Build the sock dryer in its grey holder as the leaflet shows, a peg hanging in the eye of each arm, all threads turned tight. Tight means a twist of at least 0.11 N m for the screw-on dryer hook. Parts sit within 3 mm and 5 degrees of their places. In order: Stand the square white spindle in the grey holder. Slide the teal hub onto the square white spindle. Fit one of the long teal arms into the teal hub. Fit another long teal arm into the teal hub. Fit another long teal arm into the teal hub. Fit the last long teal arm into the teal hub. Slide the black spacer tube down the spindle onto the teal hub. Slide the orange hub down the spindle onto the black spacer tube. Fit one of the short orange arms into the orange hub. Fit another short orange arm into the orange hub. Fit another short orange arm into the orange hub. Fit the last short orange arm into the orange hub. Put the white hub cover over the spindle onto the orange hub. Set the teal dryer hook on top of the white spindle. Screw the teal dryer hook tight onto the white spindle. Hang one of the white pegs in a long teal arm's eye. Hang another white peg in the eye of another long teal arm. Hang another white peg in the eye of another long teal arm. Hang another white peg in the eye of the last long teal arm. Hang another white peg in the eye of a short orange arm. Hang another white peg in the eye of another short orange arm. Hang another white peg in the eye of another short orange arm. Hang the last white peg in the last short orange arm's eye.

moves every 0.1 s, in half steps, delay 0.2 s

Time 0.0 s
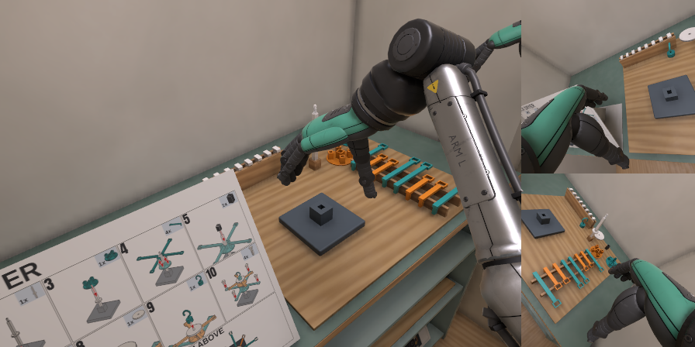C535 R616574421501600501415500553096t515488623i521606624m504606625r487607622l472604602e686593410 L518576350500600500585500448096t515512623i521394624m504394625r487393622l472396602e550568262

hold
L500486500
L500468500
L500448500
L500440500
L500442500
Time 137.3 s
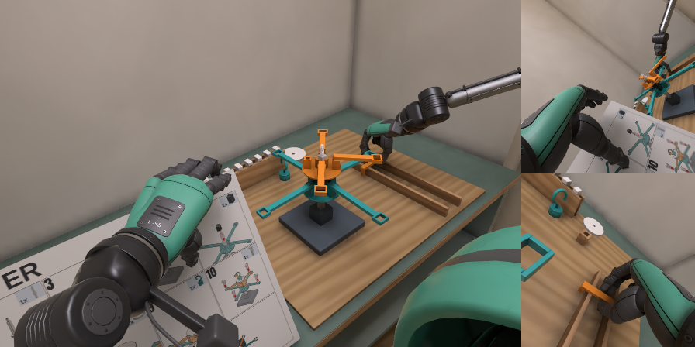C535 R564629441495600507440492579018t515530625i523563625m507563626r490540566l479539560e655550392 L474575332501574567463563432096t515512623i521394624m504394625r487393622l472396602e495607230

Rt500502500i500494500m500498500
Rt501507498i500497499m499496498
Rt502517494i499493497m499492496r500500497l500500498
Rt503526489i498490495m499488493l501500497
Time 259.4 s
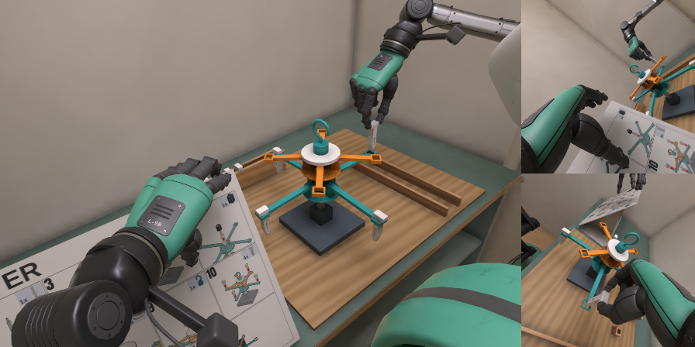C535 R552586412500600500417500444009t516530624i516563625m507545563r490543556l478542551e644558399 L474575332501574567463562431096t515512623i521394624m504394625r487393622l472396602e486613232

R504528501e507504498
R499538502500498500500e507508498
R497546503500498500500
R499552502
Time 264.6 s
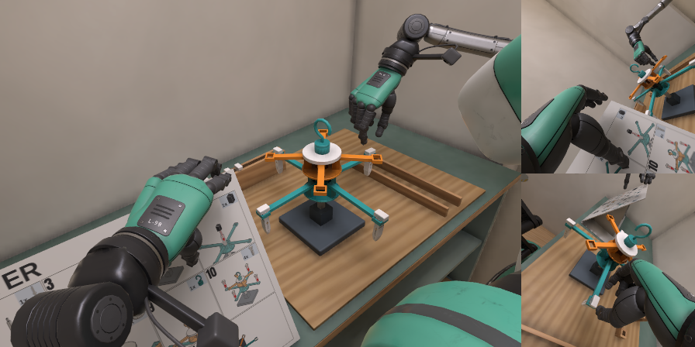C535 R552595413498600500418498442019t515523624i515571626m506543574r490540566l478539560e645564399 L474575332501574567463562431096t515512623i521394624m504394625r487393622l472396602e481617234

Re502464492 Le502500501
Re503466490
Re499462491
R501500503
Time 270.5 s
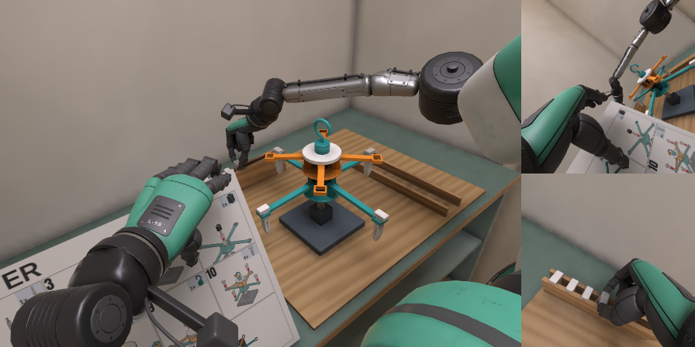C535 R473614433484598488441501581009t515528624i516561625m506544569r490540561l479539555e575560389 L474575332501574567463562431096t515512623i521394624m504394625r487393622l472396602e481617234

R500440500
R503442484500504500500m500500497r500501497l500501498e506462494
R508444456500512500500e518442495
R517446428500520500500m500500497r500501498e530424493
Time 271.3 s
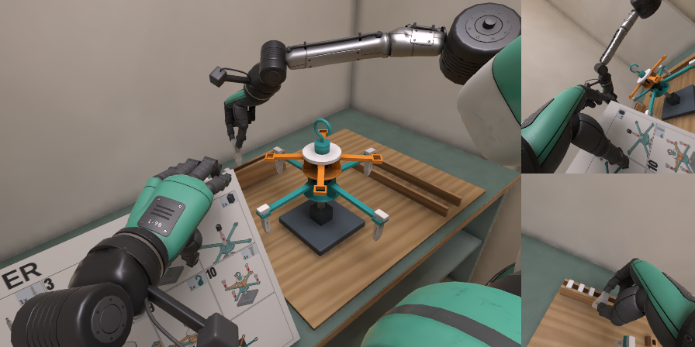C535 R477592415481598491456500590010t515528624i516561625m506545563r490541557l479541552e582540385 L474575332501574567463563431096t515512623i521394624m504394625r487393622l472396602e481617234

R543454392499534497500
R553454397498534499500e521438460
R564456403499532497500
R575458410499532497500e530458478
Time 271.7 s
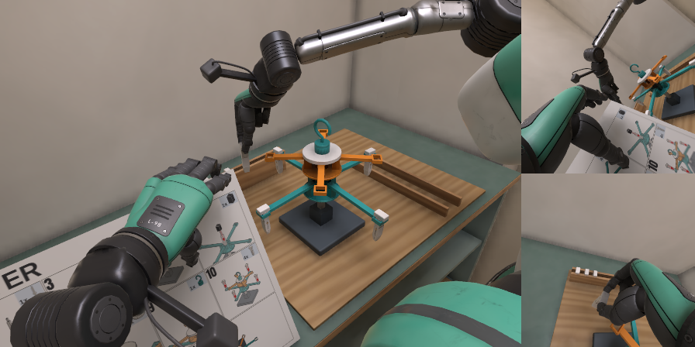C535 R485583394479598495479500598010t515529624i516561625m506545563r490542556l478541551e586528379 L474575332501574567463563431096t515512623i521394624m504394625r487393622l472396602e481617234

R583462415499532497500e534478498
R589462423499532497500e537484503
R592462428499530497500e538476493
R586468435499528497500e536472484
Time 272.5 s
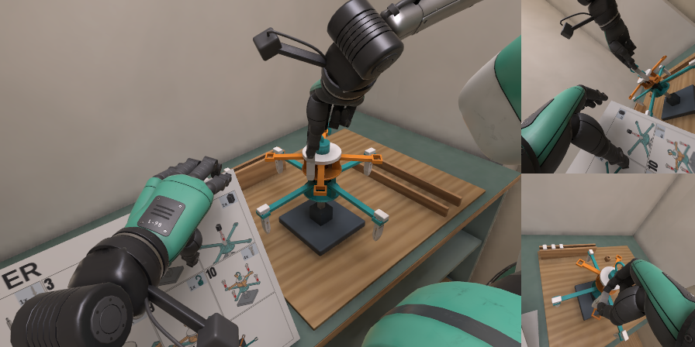C535 R516570367479598504517500599010t515529624i516561626m506545563r490542556l478541551e599516374 L474575332501574567463563432096t515512623i521394624m504394625r487393622l472396602e481617234

hold
R498504499
hold
hold
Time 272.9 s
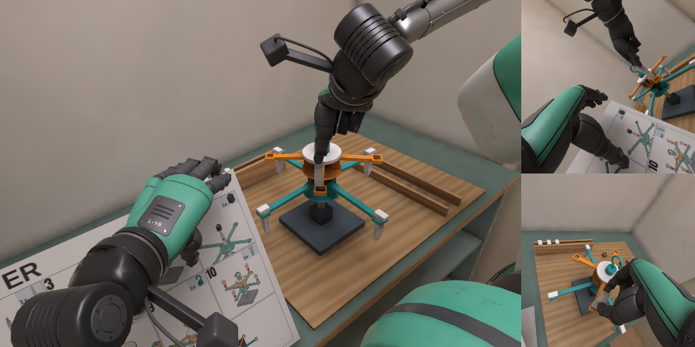C535 R517572366480598503517501598010t515529624i516561626m506545563r490542556l478541551e599516374 L474575332501574567463562431096t515512623i521394624m504394625r487393622l472396602e481617234

hold
hold
R504508499503500499500
R506516500
R506524500503498499500
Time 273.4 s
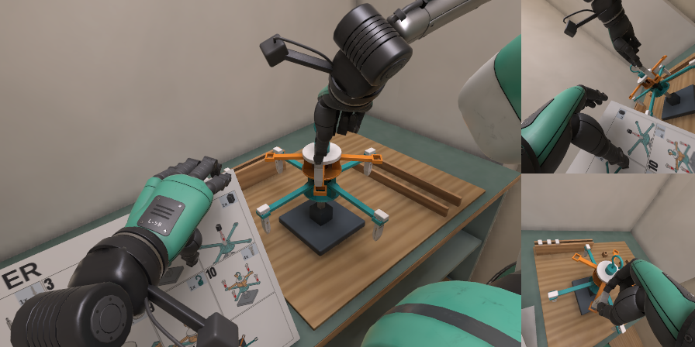C535 R517573366480598503517500599010t515529624i516561626m506545563r490542556l478541551e599516374 L474575332501574567463562431096t515512623i521394624m504394625r487393622l472396602e481617234

R502528501
R502538501
R503546499
R503548499
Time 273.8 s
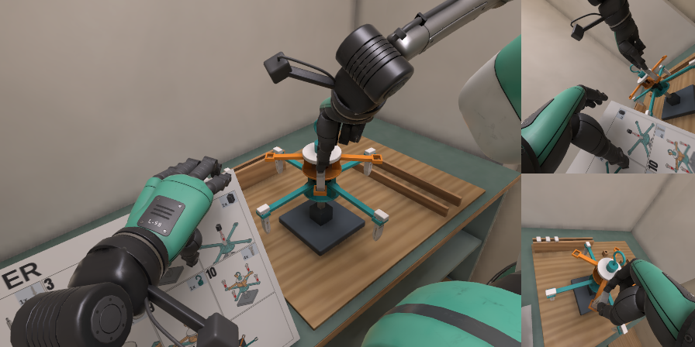C535 R518579366481598504516499599010t515529624i516561626m506545563r490542556l478541551e598518375 L474575332501574567463562431096t515512623i521394624m504394625r487393622l472396602e481617234

R501542498500498500500
R500528500e496504501
R502516501
R502506501
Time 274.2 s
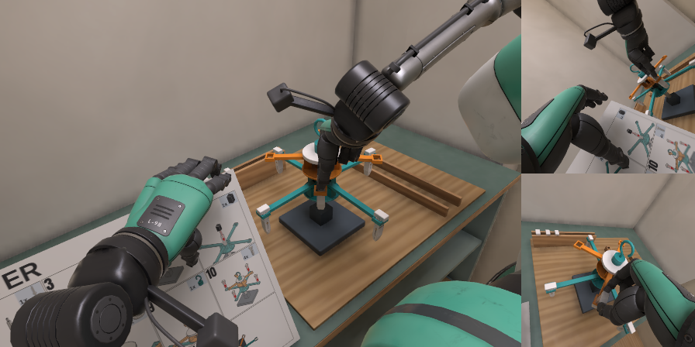C535 R518587366481598504516499599010t515529624i516561626m506545563r490542556l478541551e596520376 L474575332501574567463562431096t515512623i521394624m504394625r487393622l472396602e481617234

R500502500
hold
hold
hold
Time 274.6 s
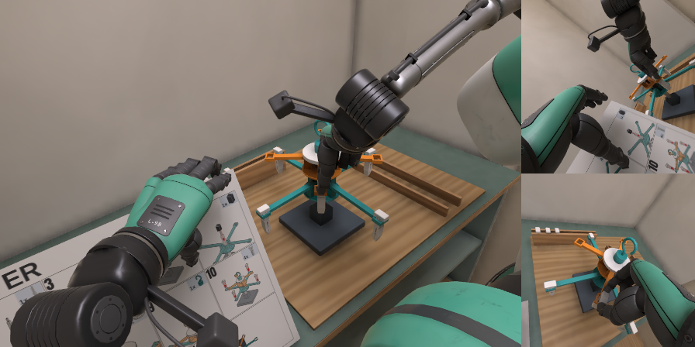C535 R518588366481598504516499599010t515529624i516561625m506545563r490542556l478541551e595520376 L474575332501574567463562431096t515512623i521394624m504394625r487393622l472396602e481617234

Rt501506499i501494499
Rt499500500i500499500
Rt500499500i500501500
Rt500498500i500501500
Ri500502500
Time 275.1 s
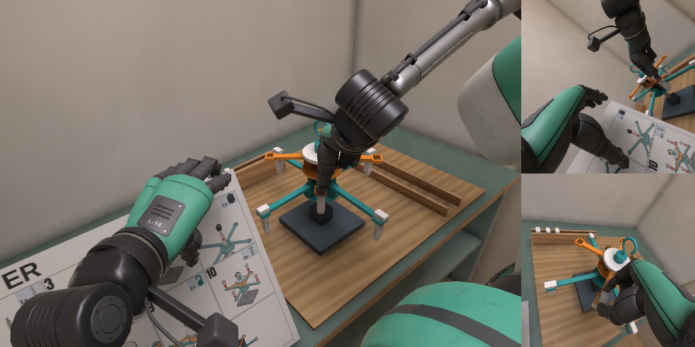C535 R518588366481598504516499599012t515527625i516563626m506545563r490542556l478541551e595520376 L474575332501574567463562431096t515512623i521394624m504394625r487393622l472396602e481617234

Rt501498500i500503500
Rt500494499i499509499m500498503r500499504l500499502
Rt500495500i500507500m500498505l500498505
Rt499498500i499505500m500499509r500499507
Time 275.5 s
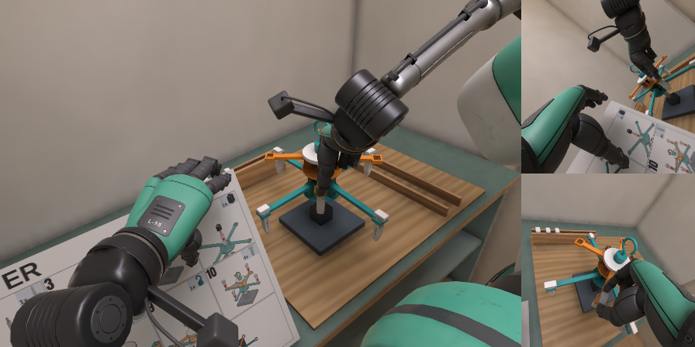C535 R518588366481598504516499599016t516524625i516566626m506545563r490542557l478541552e595520376 L474575332501574567463562431096t515512623i521394624m504394625r487393622l472396602e481617234

Ri500501500m500500506
R503488499t500501500m500501506r500500504l501500502
R504468499m500500502l501500502
R492460506499496502500m500500502r500500502
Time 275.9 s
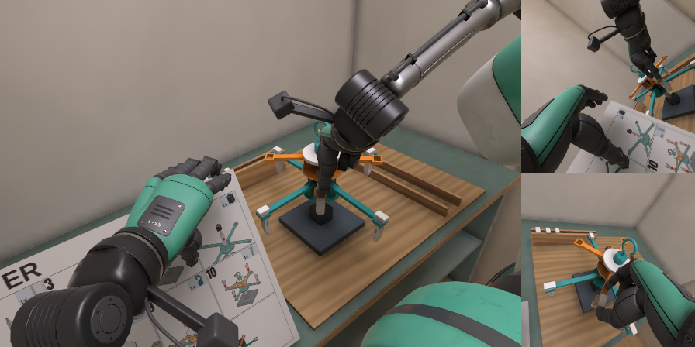C535 R518588366481598504515499599020t515522624i515571626m506543572r490540564l478539557e596519376 L474575332501574567463562431096t515512623i521394624m504394625r487393622l472396602e481617234

R468470521499490504500m500500501l500500502
R440492538500480506500
R419510552499474508500r500500501e480524517
R409522561499470510500e476530522
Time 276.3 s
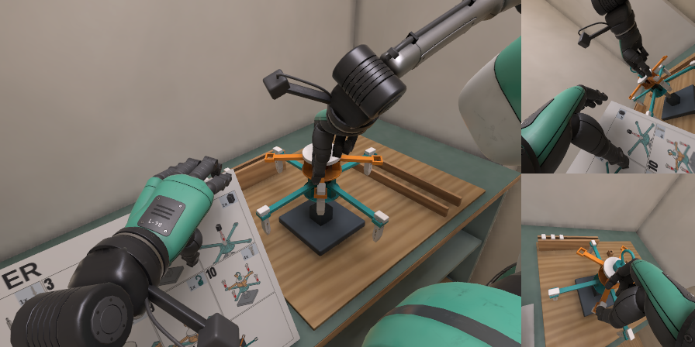C535 R512582370479598502509500600020t515522624i515571625m506543574r490540565l478539559e596520377 L474575332501574567463562431096t515512623i521394624m504394625r487393622l472396602e481617234

R406524565499470510500e475538526
R411524568500468513500e476544528
R416528574500468513500e482548530
R425530583500468513500e487550534
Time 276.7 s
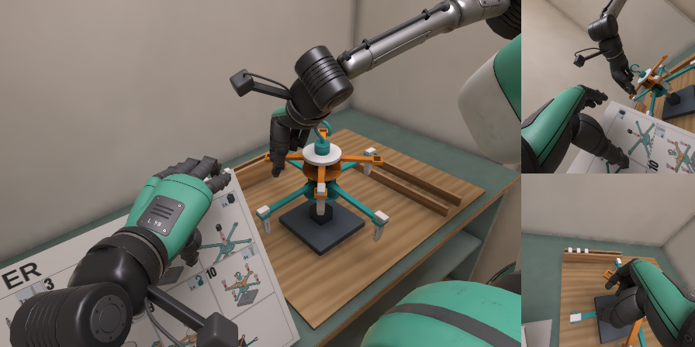C535 R494586382473596496488501599020t515522624i515571625m506543574r490540566l478539559e591528382 L474575332501574567463562431096t515512623i521394624m504394625r487393622l472396602e481617234

R434532590499470510500e490552532
R445532596499470510500
R452534600497472510500
R458534606496472511500
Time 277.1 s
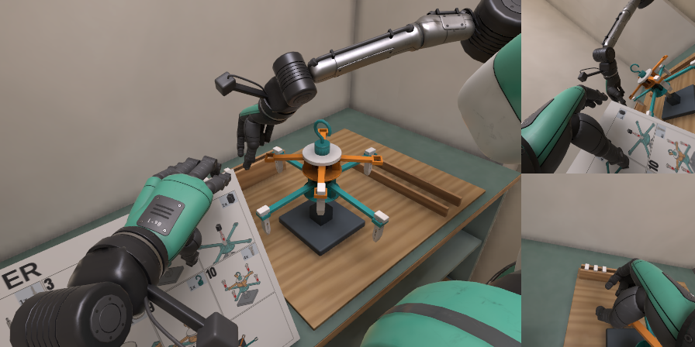C535 R480593399469594489467501594020t515522624i515571625m506543574r490541566l478539559e588538388 L474575332501574567463562431096t515512623i521394624m504394625r487393622l472396602e481617234

R464534608496474511500e488568524
R469538605497474510500e481572515
R469540597497476510500e465576504
R478552577498480508500
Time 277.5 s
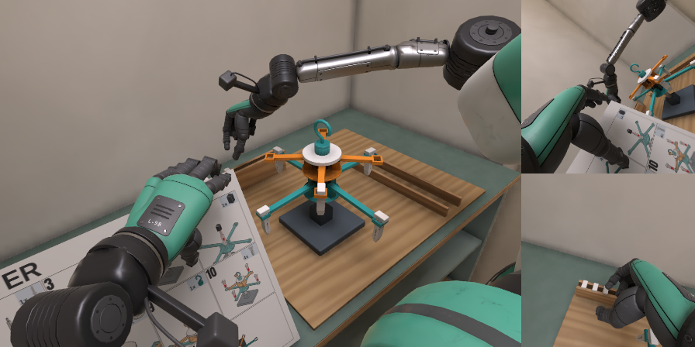C535 R472599420467592479450501587020t515522624i515571625m506543574r490541566l478539559e585552393 L474575332501574567463562431096t515512623i521394624m504394625r487393622l472396602e481617234

R487558542500488506500
R494552511
R496534499
R499516497
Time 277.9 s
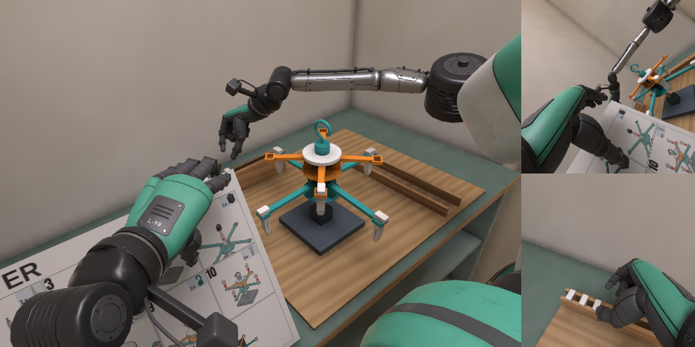C535 R469610429466591475441501581020t515522624i515571625m506543574r490541566l478539559e580564393 L474575333501574567463562431096t515512623i521394624m504394625r487393622l472396602e481617234

R499508497
hold
hold
hold
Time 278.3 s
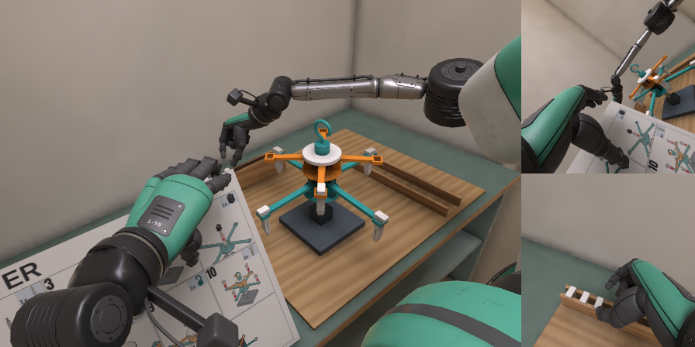C535 R468613429466591475442500581020t515522624i515571625m506543574r490541566l478539559e580565393 L474575332501574567463562431096t515512623i521394624m504394625r487393622l472396602e481617234

R496518499
R494536500498500499500
R492544498
R494532498
R497518497
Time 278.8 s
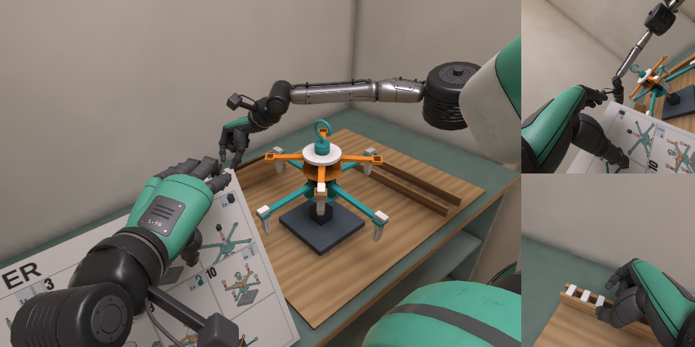C535 R468617429466591475442501581020t515522624i515571625m506543574r490541566l478539559e578568392 L474575332501574567463562431096t515512623i521394624m504394625r487393622l472396602e481617234

R500506500
hold
hold
hold
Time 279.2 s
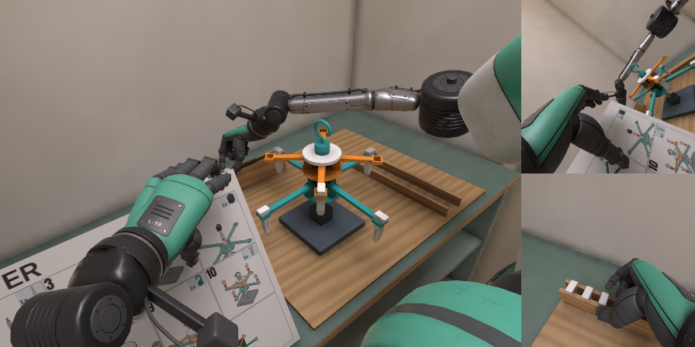C535 R467621429466591475442501581020t515522624i515571625m506543574r490541566l478539559e577570392 L474575332501574567463562431096t515512623i521394624m504394625r487393622l472396602e481617234

Rt500505500i500495500
hold
Rt500505500i500495500
Rt500499500i500495500
Ri500495500
Ri500495500
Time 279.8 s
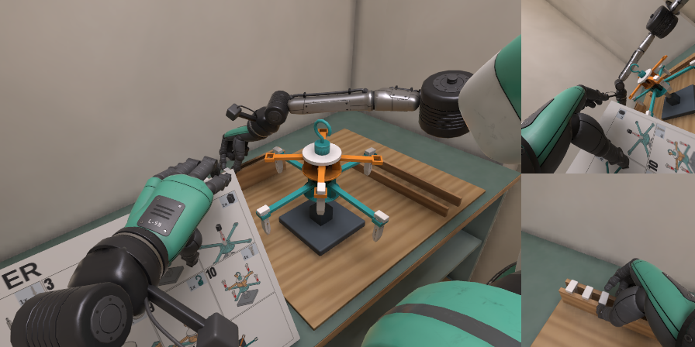C535 R467621429466591475442501581014t515526625i515566626m507543574r490541566l478539559e577570392 L474575332501574567463562431096t515512623i521394624m504394625r487393622l472396602e481617234

Ri500494500
Ri501494500
Rt500503499i500498499
Rt500507499i501495498m500500499r500500499l501500499
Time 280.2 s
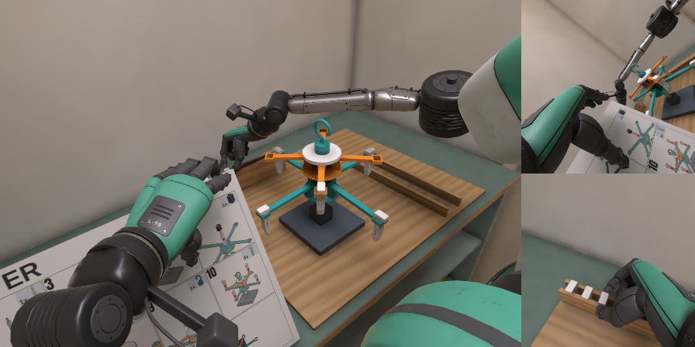C535 R467621429466591475442501581014t515524625i515561626m507543574r490541566l478539559e577570392 L474575332501574567463562431096t515512623i521394624m504394625r487393622l472396602e481617234

Rt501508499i501494498m500500497r500500497l501500497
Rt500506499
R500488500m500500497r500500497
R500468500m500500497r500500497l500501498
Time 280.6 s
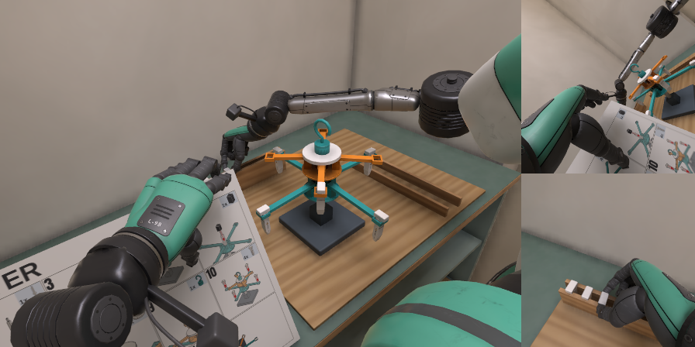C535 R467621429466591475442501581011t515526624i516560626m507544572r490540564l479539558e577570392 L474575332501574567463562431096t515512623i521394624m504394625r487393622l472396602e481617234

R500450500m500500497
R500442500e499468497
R501444498i500495498m500500498r500501498l500501499
R500442500
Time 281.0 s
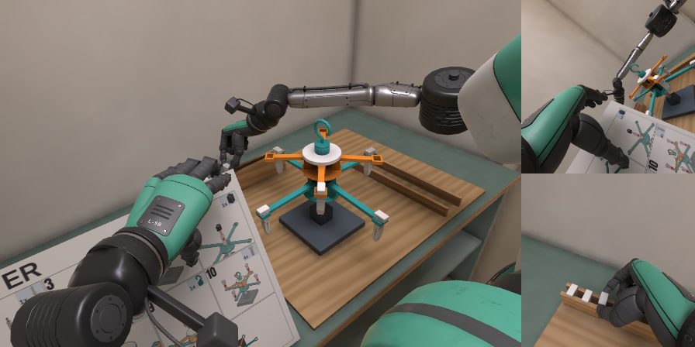C535 R467613429466591475442501581011t515525624i516560626m507544568r490540561l479540555e578566392 L474575332501574567463562431096t515512623i521394624m504394625r487393622l472396602e481617234

R509442499500504500500
R525442495500510500500
R549438490500518500500
R574438484500528500500
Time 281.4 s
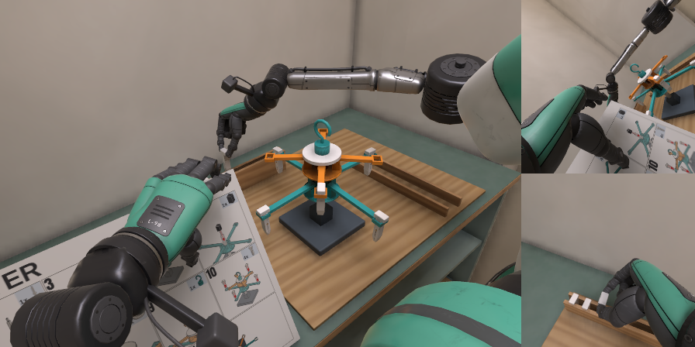C535 R468603429466591475443501582011t515525624i516559625m507544567r490541560l478541554e580559392 L474575332501574567463563431096t515512623i521394624m504394625r487393622l472396602e481617234

R592438481500536500500t501507499e592416514
R599440479498538499500t501508499i501493498m500500499r500501499l501500499
R601440480499538497500t501509498i501492497m500501498r500501498l500500498
R602444478499538497500t501510498i502491497m500500497r500501497l500501498
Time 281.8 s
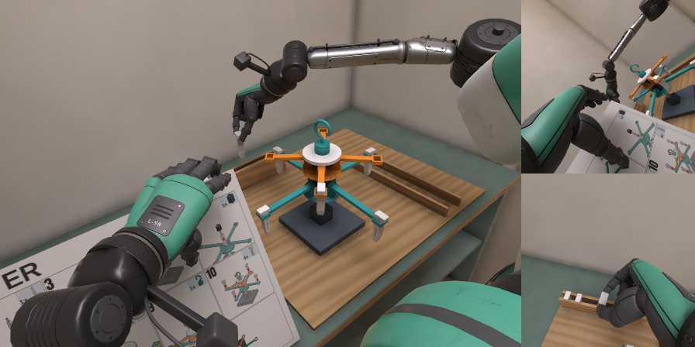C535 R483591426461590484461500592011t515526624i516560625m507544567r490541560l478541554e598544396 L474575332501574567463563431096t515512623i521394624m504394625r487393622l472396602e481617234

R602446478499538497500t501511498i502490497m500500497l500501498
R603450478499538497500t501511497i502489497m500500498r500501498e570456484
R603452480499538497500e569462482
R603454478499538497500m500501499e565466479
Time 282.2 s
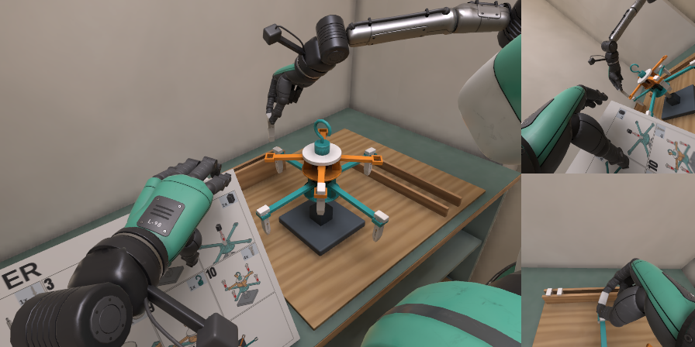C535 R503579422457590494487500599011t515526624i516560625m507544564r490542557l478542552e614535394 L474575332501574567463563431096t515512623i521394624m504394625r487393622l472396602e481617234

R592464481499534497500
R569480486499526497500
R542498492497516497500
R518508495
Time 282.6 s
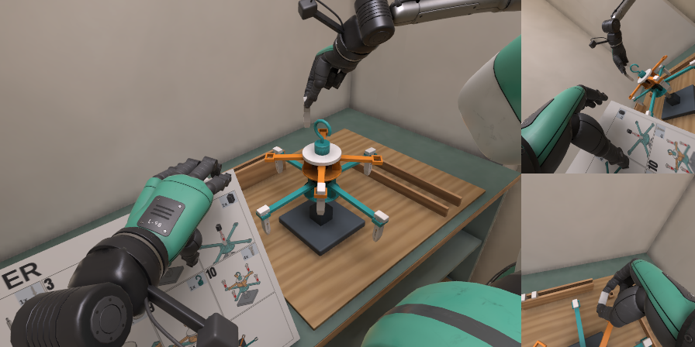C535 R522571418457590505512500599011t515526624i516559626m507545563r490543556l478542551e626530391 L474575332501574567463563431096t515512623i521394624m504394625r487393622l472396602e481617234

R504510499t501509498i501491497
R500508500501500498500t501505499i501494498
Rt501504499i500495498m500499502r500499501l500499501
Rm500499503r500499502
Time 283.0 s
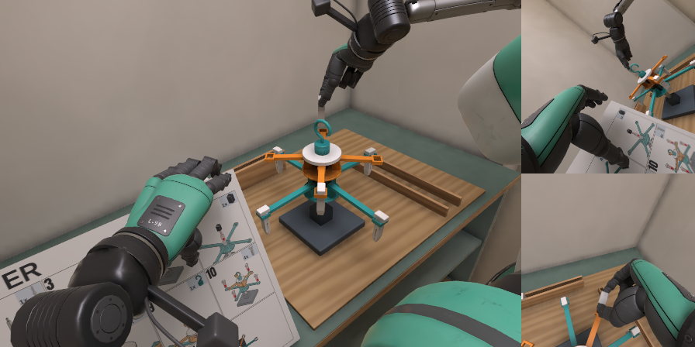C535 R526572418458591506516501599011t515526624i516560626m507545563r490543556l478542551e627530391 L474575332501574567463562431096t515512623i521394624m504394625r487393622l472396602e481617234

Ri500496499l501499502
Rr500500502
hold
hold
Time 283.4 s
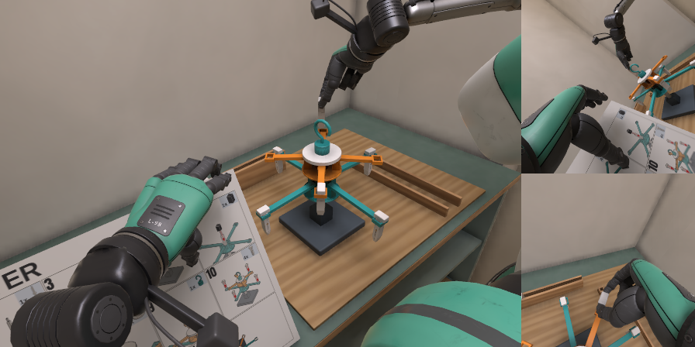C535 R526573418459591506516501599012t516526624i516560625m507544565r490542558l478541553e627530391 L474575332501574567463562431096t515512623i521394624m504394625r487393622l472396602e481617234

R505502497500502500500
R508508496
R506516495498502499500
R503524499
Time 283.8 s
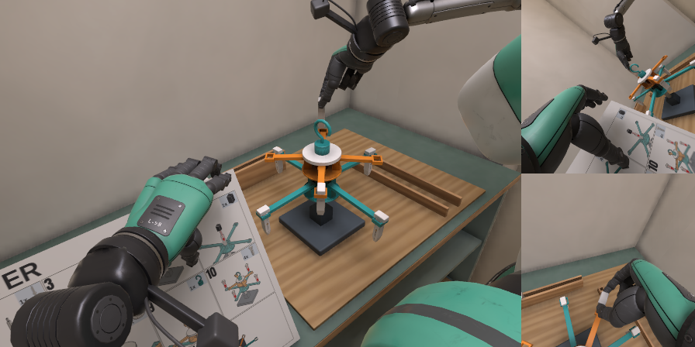C535 R526573417459591507517501599011t516526624i515560626m507544566r490542559l479541553e627530391 L474575332501574567463562431096t515512623i521394624m504394625r487393622l472396602e481617234

R500538500
R500548500e498508506
R501550498
R501544498
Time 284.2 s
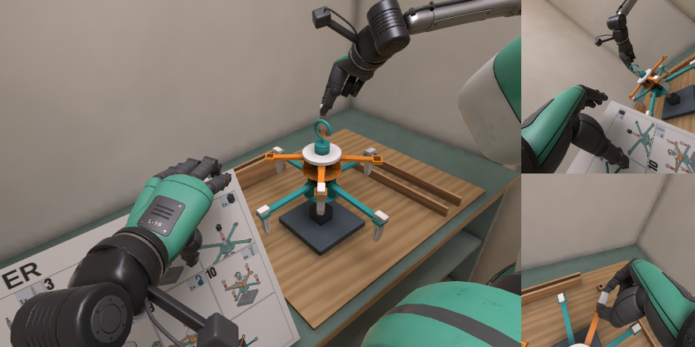C535 R527579417459591506518501598011t516526624i515560626m507544566r490542559l479541553e627532392 L474575332501574567463562431096t515512623i521394624m504394625r487393622l472396602e481617234

R500532500
R500518500
R500508500t499505499i501494498m500500501
hold
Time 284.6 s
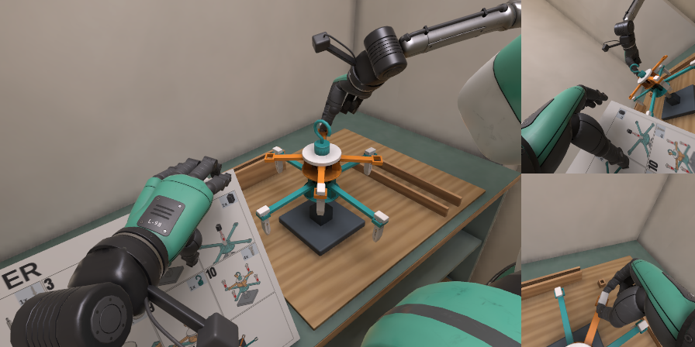C535 R526587417459591506518501598011t516526624i515560626m507544566r490542559l479541553e626534393 L474575332501574567463562431096t515512623i521394624m504394625r487393622l472396602e481617234

hold
hold
hold
hold
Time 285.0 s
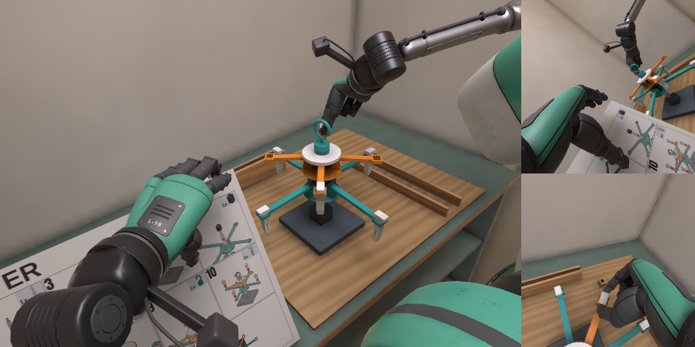C535 R526588417459591506518501598011t515526624i516560625m507544566r490542559l479541553e626534393 L474575332501574567463562431096t515512623i521394624m504394625r487393622l472396602e481617234

Rt501504500i501496499
Rt500502500i500498500
Rt500500499i500501500
Rt500499500
Rt500498500i500501500
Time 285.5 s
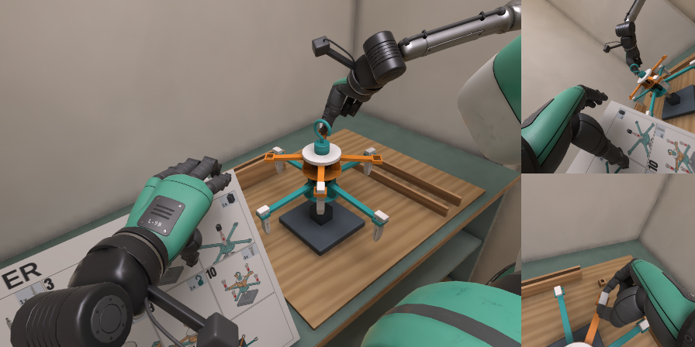C535 R527588417459591506518501598012t515525624i516561626m507544566r490542559l479541553e626534393 L474575332501574567463562431096t515512623i521394624m504394625r487393622l472396602e481617234

Rt500497500i500502500
Rt500496500i499504500
Rt500496500i499509500m500499503r500499503l500499502
Rt500499500m500499505r500498503l500499504
